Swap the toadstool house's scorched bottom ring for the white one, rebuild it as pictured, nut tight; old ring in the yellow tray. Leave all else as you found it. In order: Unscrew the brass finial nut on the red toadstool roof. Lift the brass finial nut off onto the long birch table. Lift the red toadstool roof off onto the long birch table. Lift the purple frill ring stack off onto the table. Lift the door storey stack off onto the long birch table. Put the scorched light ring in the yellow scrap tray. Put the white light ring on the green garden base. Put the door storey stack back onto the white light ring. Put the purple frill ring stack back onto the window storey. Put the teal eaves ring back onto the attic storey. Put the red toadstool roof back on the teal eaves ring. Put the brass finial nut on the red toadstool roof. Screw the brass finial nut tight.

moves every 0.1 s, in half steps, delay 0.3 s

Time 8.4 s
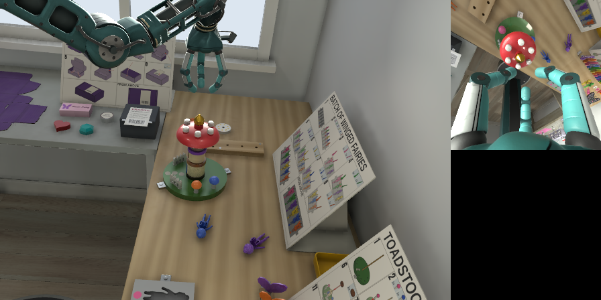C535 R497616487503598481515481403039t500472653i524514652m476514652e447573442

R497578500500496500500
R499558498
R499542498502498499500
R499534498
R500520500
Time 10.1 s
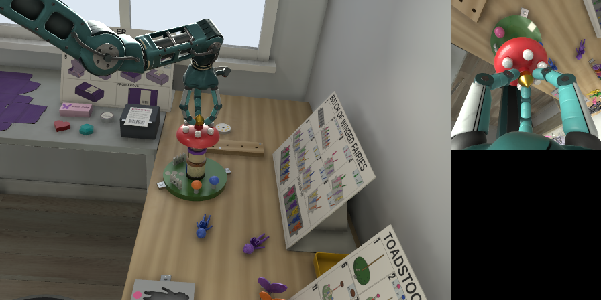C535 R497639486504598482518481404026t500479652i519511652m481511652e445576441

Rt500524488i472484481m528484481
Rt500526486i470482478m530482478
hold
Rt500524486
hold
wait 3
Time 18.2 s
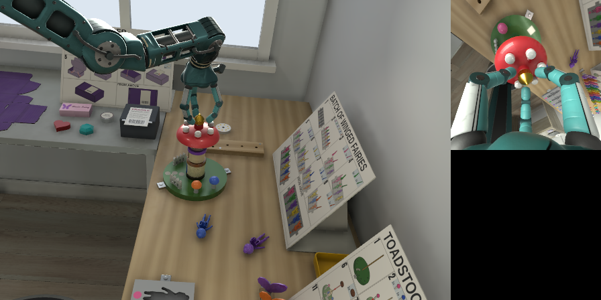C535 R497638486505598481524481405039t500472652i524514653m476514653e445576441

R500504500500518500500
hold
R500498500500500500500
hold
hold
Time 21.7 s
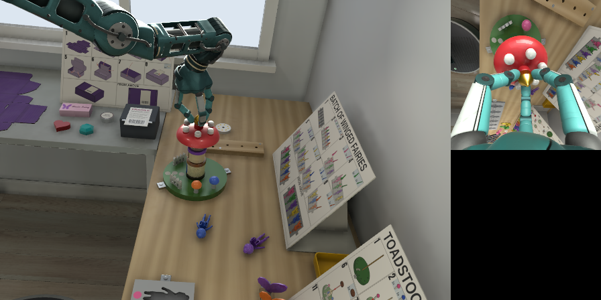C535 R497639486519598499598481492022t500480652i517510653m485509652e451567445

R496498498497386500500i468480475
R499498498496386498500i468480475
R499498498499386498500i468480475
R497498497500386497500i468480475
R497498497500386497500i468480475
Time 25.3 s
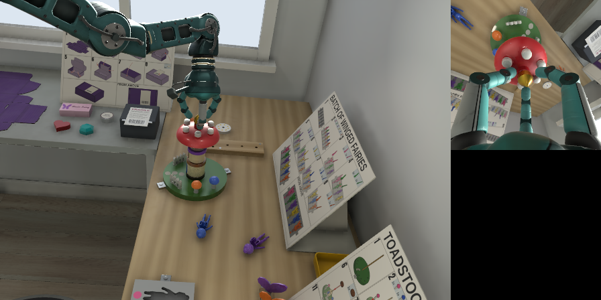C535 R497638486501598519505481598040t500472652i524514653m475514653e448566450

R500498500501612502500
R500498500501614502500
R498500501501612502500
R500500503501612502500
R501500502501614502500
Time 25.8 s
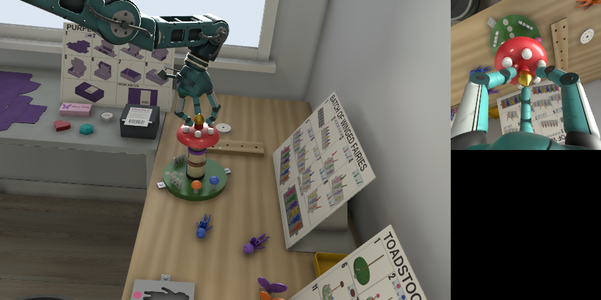C535 R496638486517598509587481544040t500472652i524514653m475514653e451564448

R500502500500614500500
R501500502500612500500
R501500502501612502500
R503500500503612500500
R502502499500614500500
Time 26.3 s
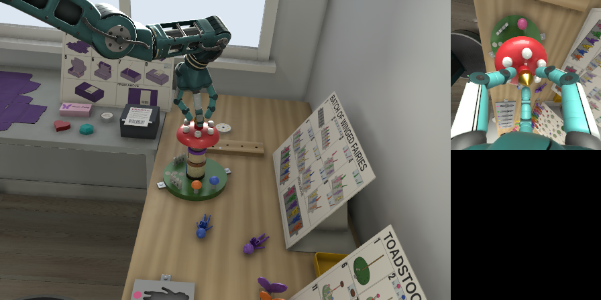C535 R496638486516598489582481446040t500472652i524514653m475514653e448571443

R502500499500612500500
R501500502502598499500
R501502502502574499500
R500504500500546500500
R500502500500520500500
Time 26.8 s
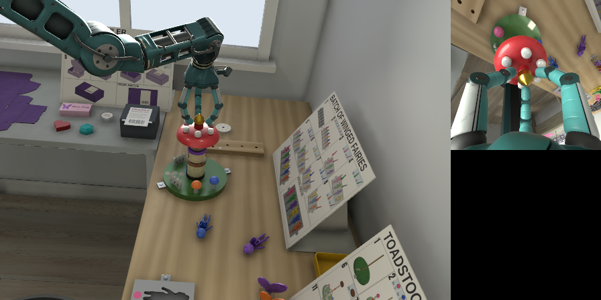C535 R497638486499598481495481402040t500472652i524514653m475514653e443578440

hold
hold
Ri499499500m501500500
Rt500504500i495497500m505497500
hold
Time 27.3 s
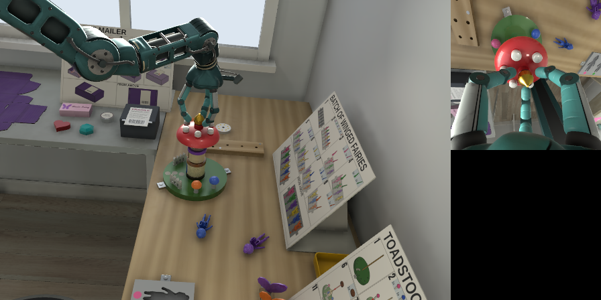C535 R497639486494598483467482407040t500472652i524514653m475514653e442579440

Rt500504500i495497500m505497500
Rt500504501i495497500m505497500
Rt500504500i495497500m505497500
Rt500505500i499499500m505497500
Rt500506497i492495496m507496496
Rt500516492i479488487m519489488
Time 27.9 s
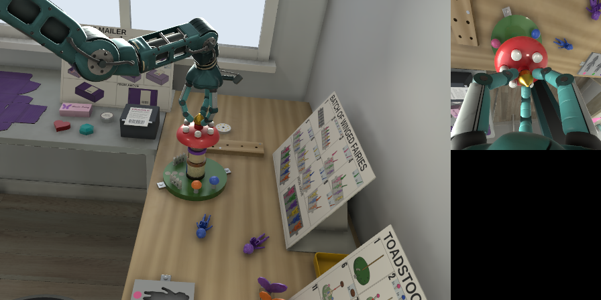C535 R497639486494598483467482407026t500477653i518511653m482510653e442579440

Rt500519490i474485483m524486484
Ri475486484m523487485
R499498498500486500500i476486485
R497498500499462498500
R497498500499432498500
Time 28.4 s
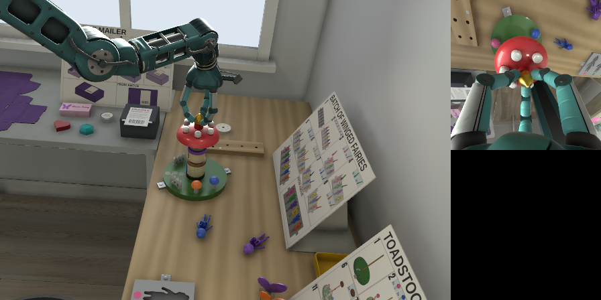C535 R497639486494598483467482407022t500480652i517510652m484509652e442579440

R496498498498406501500
R496498498498392501500t500519491i475485484m524486485
R496498498500388500500t500521489i472484481m527485482
R497498497500388500500t500524487i469482477m529483478
R497498497498388501500t500525486i468481476m531483477
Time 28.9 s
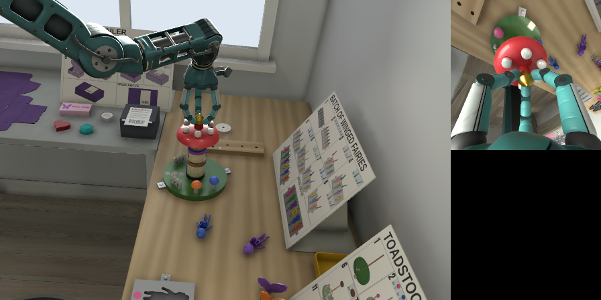C535 R497639486507598482532481407022t500480652i517510652m484509652e445576441

R497498497498388501500
R497498497500388500500
R497498497500386500500
R497498497499386498500
R499498498499388498500
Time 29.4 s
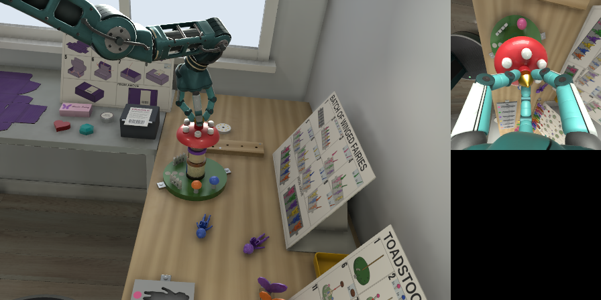C535 R497639486519598497596481482021t500481651i517510652m484509652e451567445

R500498497497388500500
R500498497499386498500
R500498497499386498500
R499498498499388498500
R500498500499388498500
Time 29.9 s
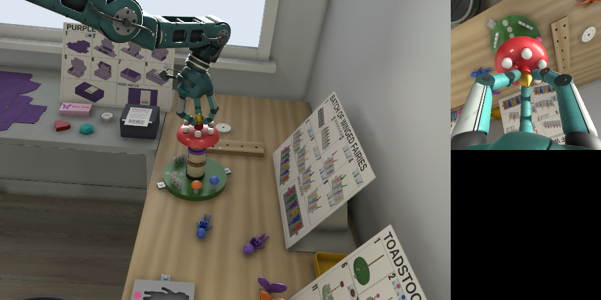C535 R497639486513598513571481568021t500481651i517510652m484509652e452561450

R500498500500386497500
R500498500502386499500
R500498500502386499500
R500498500502386499500
R498498501503386497500
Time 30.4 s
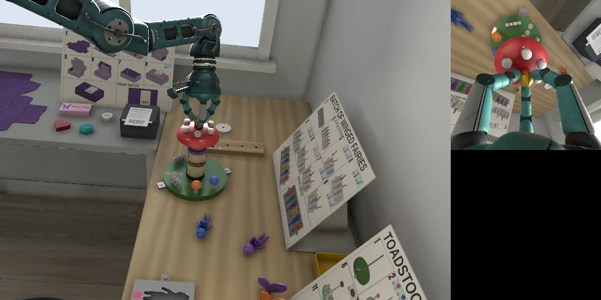C535 R497639486493598517467481593021t500481651i516509652m484509652e446569449

R498498501503386497500t500524487m532483477
R498498501503386497500m532483477
R498498501502386499500i468482476m532483477
R498498501502400499500i468482476m532483477
R497498500503424500500i468482476m532483477
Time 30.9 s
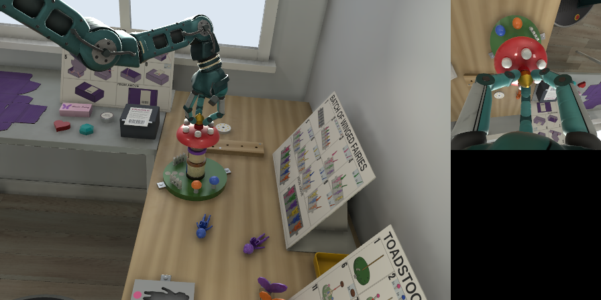C535 R497639486481598502403481517021t500481651i516509652m484509652e441577444

R499498498504454499500i468482476m532483477
R499498498503480500500i468482476m531484477
Ri468482476m532483477
Ri468482476m532484477
Rt500523488i469483478m530484478
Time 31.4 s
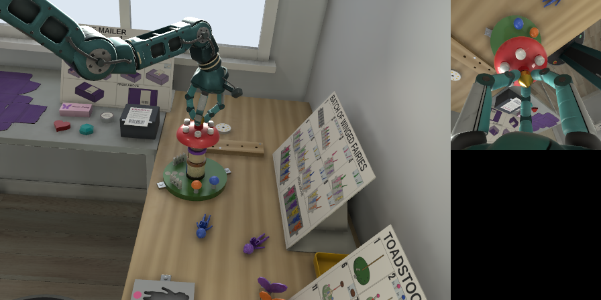C535 R497639486483598491410481460021t500480651i516509652m484509652e440580441

Rt500511495i484491491m516492491
R499498498502504499500t500499500i499500500m501500500
R499498498502518499500i501500500m499500500
R500496497503538500500t500499500i501501500m499501500
R500498497501564502500t500499499i502501499m499501499
R500498497501592502500t500498499i503502499m498501499
R500500500500608500500t500494500i506504500m494503500
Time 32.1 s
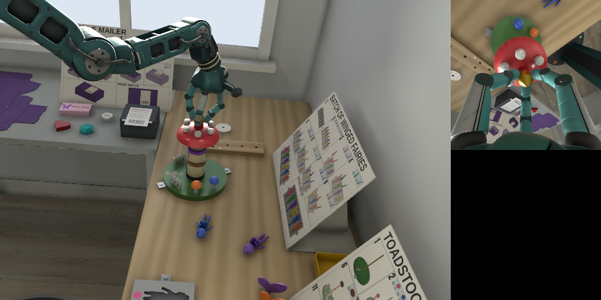C535 R497638486483598493407481468026t500478652i518510653m482510653e440580442

R500498500500612500500t500494501m494504500
R500500500500614500500t500497501
R500500500500614500500m499501500
R499500498500612500500t500501500
R499498498500612500500
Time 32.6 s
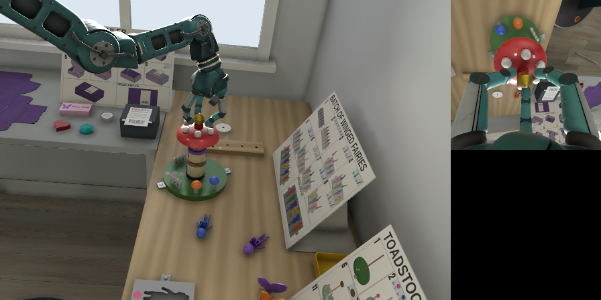C535 R497638486484598510417481553039t500471652i523513652m476514652e442575446

R499498498498612501500
R497498500498612501500
R498500501500612500500
R498500501500614500500
R497500500501614502500
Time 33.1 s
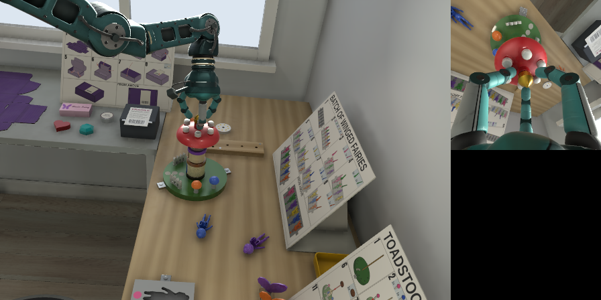C535 R496638486501598519505481598040t500472652i524514652m475514652e448566450

R500498500501612502500
R500500500501612502500
R501500502500612500500
R500500500500614500500
R500498500501614502500
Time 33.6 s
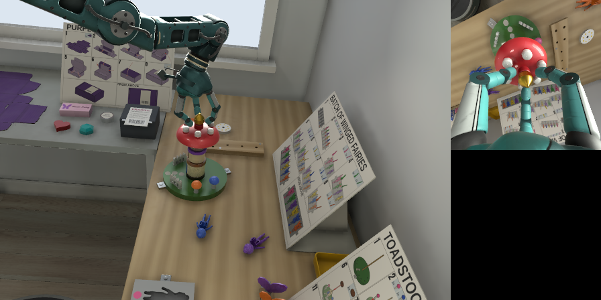C535 R496638486517598509587481544040t500472652i524514652m475514652e452563448

R500500500501612502500
R501500502500612500500
R501500502502614499500
R501502502502614499500
R501502502501612502500
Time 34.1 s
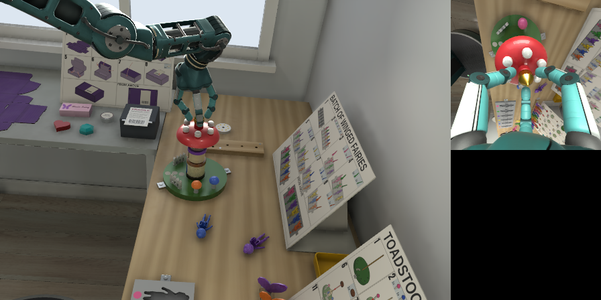C535 R496638486516598489582481446040t500472652i524514652m475514652e449571443

R503500500500612500500
R502500499502598499500
R500502500502574499500
R498502501502544499500
R500500500500520500500
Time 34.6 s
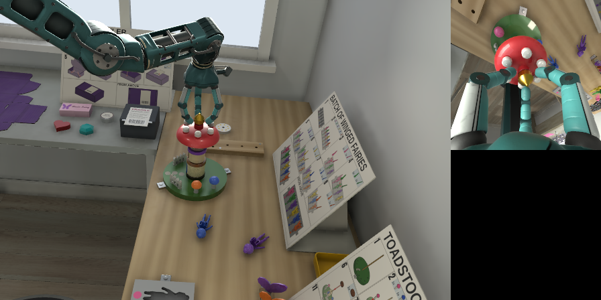C535 R497638486500598481504481402040t500472652i524514652m475514652e444577441

R500500500
hold
hold
Rt500505500i496498500m504498500
hold
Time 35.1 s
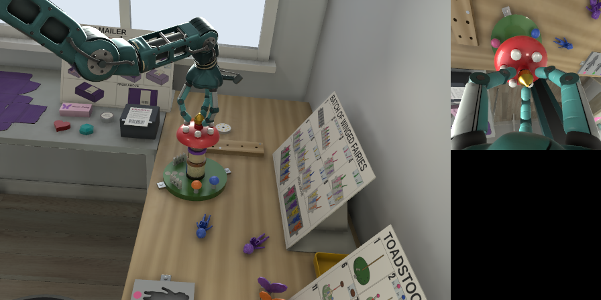C535 R497639486493598482467481407040t500472652i524514652m475514652e442579440

Rt500505500i496498500m504498500
Rt500505500i496498500m504498500
Rt500505500i496498500m504498500
Rt500499500i496497500m504498500
Rt500499500i500500499m504498500
Rt500502499i498499499m501500500
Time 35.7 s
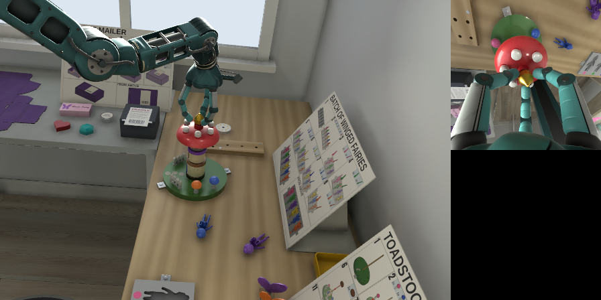C535 R497638486494598482467481407028t500478653i520511653m480511652e442579440

Rt500514495i485492493m513493493
Rt500521490i476486486m521487486
R500500500500484500500t500521490i476486486m522487486
R499498498500462500500
R499498498499434498500t500519491
R496498498499408498500
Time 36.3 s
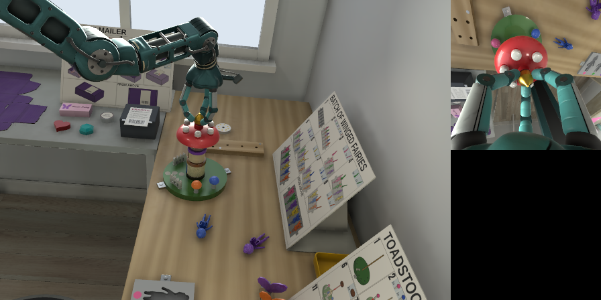C535 R497639486494598482467481407023t500480652i518510652m484509652e442579440

R496498498500392500500t500522489i474485483m524486484
R497498497498388501500t500524487i471483480m527484481
R497498497498386501500t500526485i469481477m529483478
R497498497498386501500i469481477
R497498497500388500500i469481477
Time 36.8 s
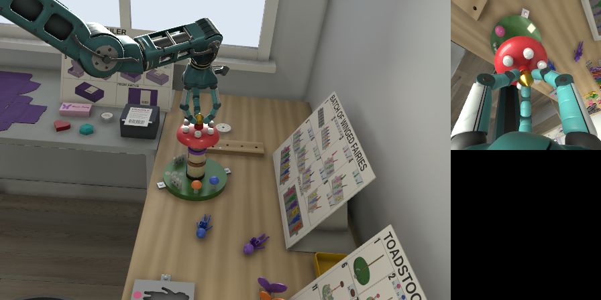C535 R496639486509598483542481411022t500480652i517510652m484509651e446575441

R497498497500388500500i469481477
R500498497498388501500
R500498497497386500500
R499498498499386498500
R499498498500388500500
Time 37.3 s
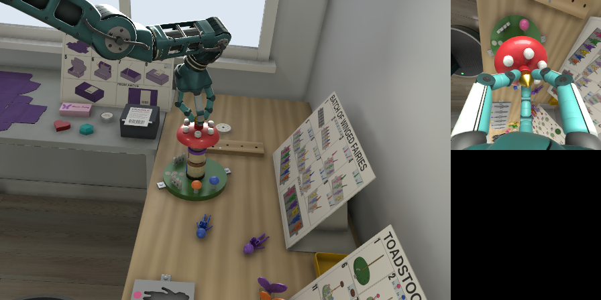C535 R497639486519598499598481492022t500481652i517510652m484509651e452565447

R499498498500388500500
R500498500499386498500
R500498500499386498500
R500498500500386497500
R500498500502386499500
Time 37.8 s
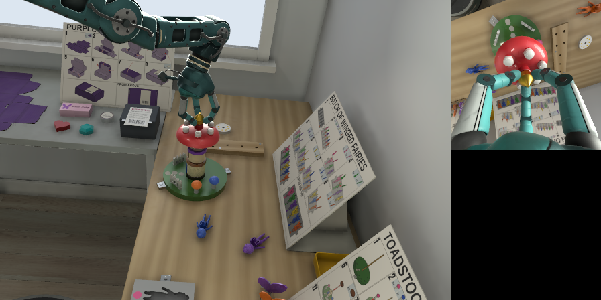C535 R497639486510598516556481581021t500481651i517510652m484509651e451563450

R500498500502386499500
R498498501500386497500
R498498501500386497500
R498498501502388499500
R498498501502386499500
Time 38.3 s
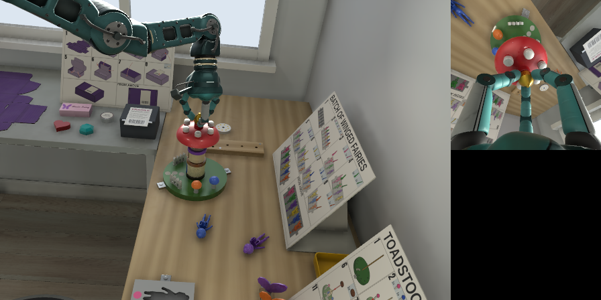C535 R497638486491598517457481588021t500481652i517510652m484509651e445571448

R497498500503386500500
R497498500503386500500
R497498500503402500500
R497498500504424499500
R497498500504452499500
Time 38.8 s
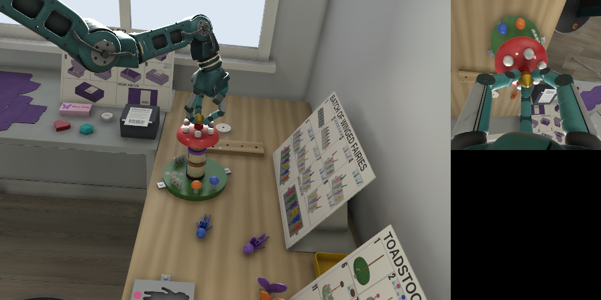C535 R497638486481598502403481517021t500481652i517510652m484509651e441577444

R499498498503480500500
hold
hold
R499498498500500500500
hold
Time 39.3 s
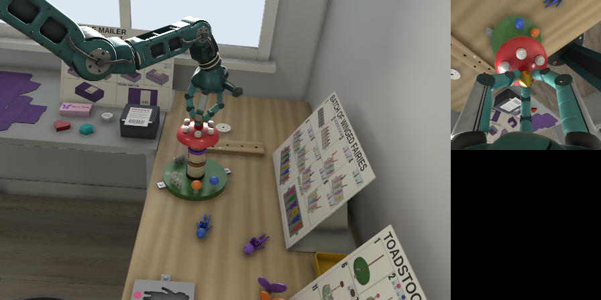C535 R497638486483598492410481460021t500481652i517510652m484509651e440580441

hold
hold
R499498498503502500500t500520490i474484483m525486484
R497498497503508500500t500508497i489494495m510494495
R499498496501526502500t500499500i501500500m500500501
R499498496501548502500m499500500
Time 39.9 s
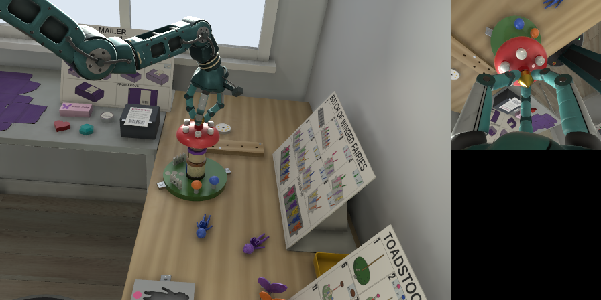C535 R497638486484598491410481460022t500481652i517510652m484509651e440580441

R499498496501576502500t500499499i501501499m499500499
R497500497503600500500t500499499i502501500m499500499
R499500498502612499500t500497499i505503500m497502499
R500500500500614500500t500495500i506503501m495503500
R500498500500612500500t500495500m495503500
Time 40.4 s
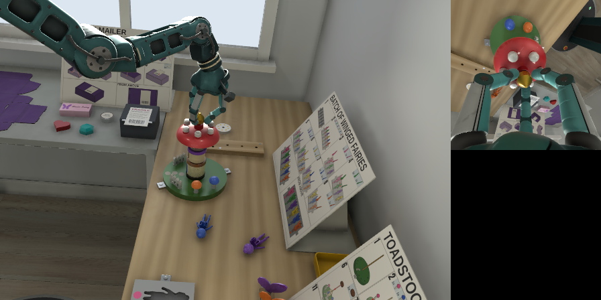C535 R497638485481598502403481512028t500477652i518511652m481511652e440578443

R500498500500612500500t500498500
R500500500500612500500t500500501m499501501
R499500498498614501500
R497498500500614503500m501500500
R498498501501612502500
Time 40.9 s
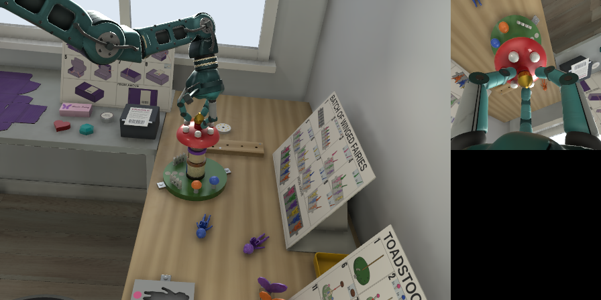C535 R497638486493598518462481591040t500472652i524514653m475514652e445571448

R498500501500612500500
R497500500500612500500
R499498498500612500500
R500498500501614502500
R501500502501614502500
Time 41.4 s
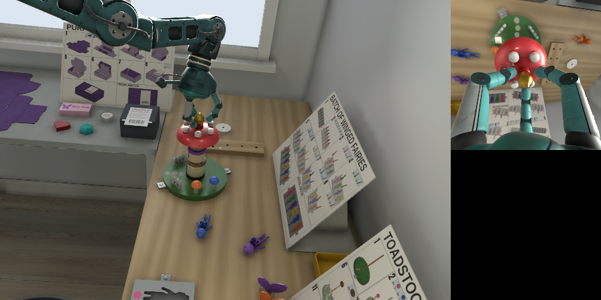C535 R496638486510598516552481583039t500472653i524514653m476514652e450564450

R500500500501612502500
R500500500500612500500
R501500502500614500500
R500500503501614502500
R501500502503612500500
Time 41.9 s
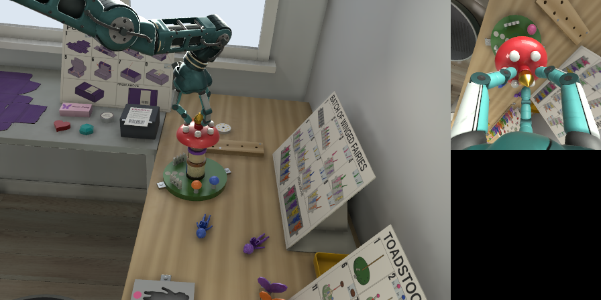C535 R496638486519598497597481487039t500472653i524514653m476514652e451567446

R503500500502612499500
R503500500500612500500
R500500500500612500500
R500500500502608499500
R500502500502590499500
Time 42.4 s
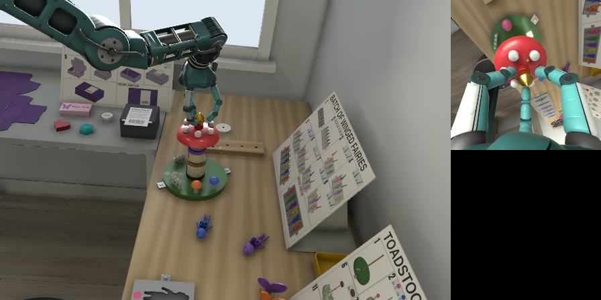C535 R497638486507598482536481409039t500472653i524514653m476514652e446575441

R501500502502564499500
R500500500500534500500
R500500500500512500500
hold
hold
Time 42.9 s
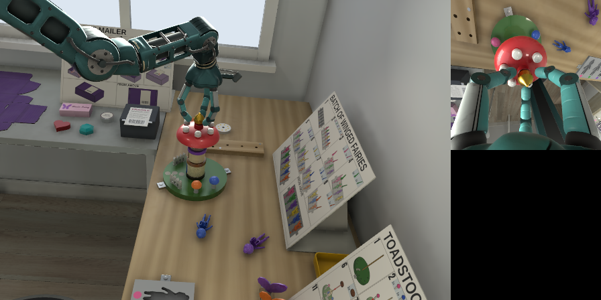C535 R497638486494598482468481407039t500472653i524514653m476514652e442579440

Rt500504500i497498500m502499500
Rt500506500i495497500m504498500
Rt500506500m504498500
Rt500506500i495497500m504498500
Rt500501500i495497500m504498500
Rt500500499i499499499m504498500
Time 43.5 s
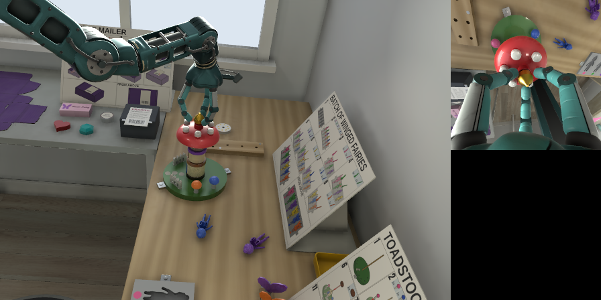C535 R497638486494598482467481407030t500477653i520512653m479512652e442579440

Rm504498500
Rt500503499i497498499m501499500
Rt500514495i484491493m512493493
Rt500521490i475485485m521488486
R500500500500496500500t500521490i475485485m522487486
R500498500500476500500
R497498500500452500500
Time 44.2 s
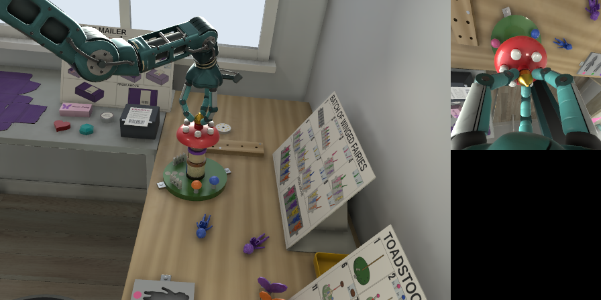C535 R497638486494598482467481407024t500479653i517510653m483510652e442579440

R497498500498422501500
R497498500498400501500
R496498498500390500500t500521490i474485484m522487486
R496498498500388500500t500523488i471483480m525485483
R496498498498386501500t500526486i469481477m528484480
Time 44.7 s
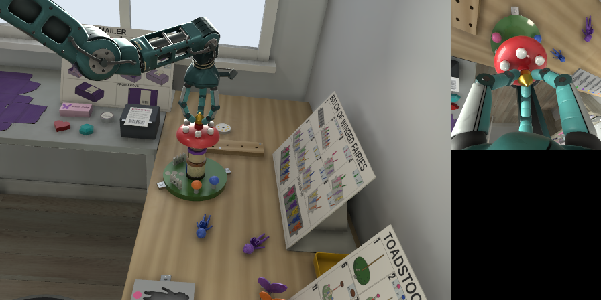C535 R497638486502598481511481402022t500479652i517510653m484509652e445576441

R497498497498386501500t500527485i467480476m529483479
R497498497498388501500i467480476
R497498497500388500500i468480476
R497498497500388500500
R499498496499388498500
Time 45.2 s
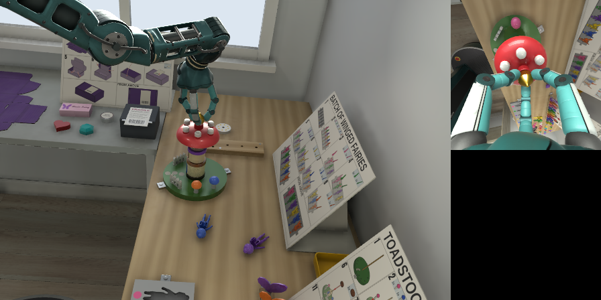C535 R497638486517598491585481451022t500480652i517510653m484509651e449570444

R500498497497386500500
R500498497497386500500
R500498497499388498500
R500498497499388498500
R502498499499386498500t500525487m530483478
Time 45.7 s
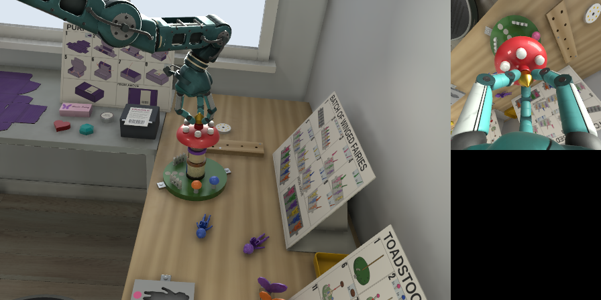C535 R497638486515598512579481558022t500481652i517510653m484509652e452562450

R500498500500386497500
R500498500502388499500
R500498500502386499500
R501498502502386499500
R498498501500386497500
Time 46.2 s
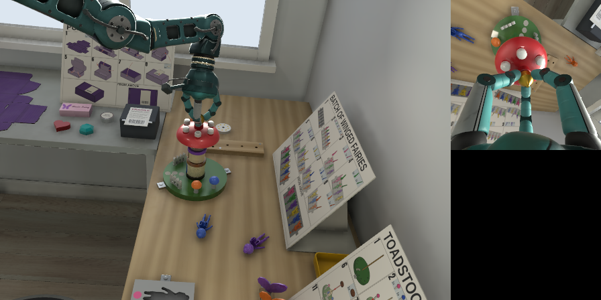C535 R497638486499598519499481598021t500481652i517510652m484510652e448567449

R498498501502386499500
R500498503502386499500
R498500501503386497500
R497500503504390499500
R497500503503410500500
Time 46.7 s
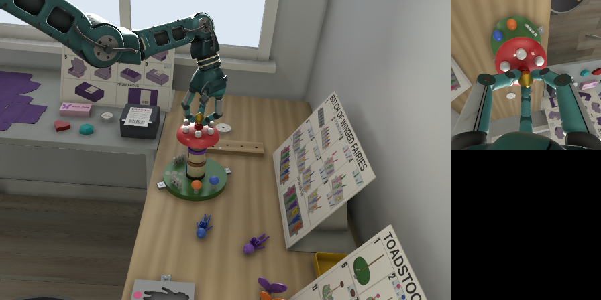C535 R497638486482598506410481539021t500481652i516509652m484510652e442576445

R498498501503436500500
R497494500503466500500
R497492500
hold
R500496500502500499500t500520490i474485482m525487484
